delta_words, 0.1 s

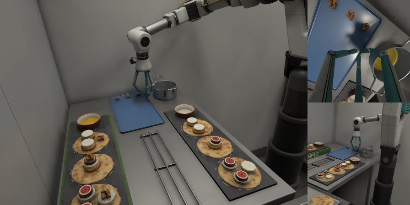R -78 452 998, -3 100 9, 94 0 34, 13, tips 0 -13 200, 11 6 199, -11 6 199. Base. Camera 499, -3 45 89, 100 7 0

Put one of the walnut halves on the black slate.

R left 16 up 5 away 25 ccw 6 open 15t500490500i509505500m491505501 B500500500
